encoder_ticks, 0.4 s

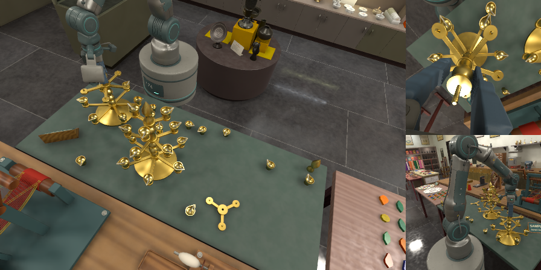R joints 0 9 120 1 51 40, 452 5 226, 1 1 -100, 64 77 1, 46. Torso joints 158. Base. Camera 873 710 878, -53 -26 -81, -54 84 9
2044,2149,3413,2056,2626,2498,46,158,0,0,2048

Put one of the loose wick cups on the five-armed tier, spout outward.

2045,2118,3382,2055,2687,2498,46,158,0,0,2048
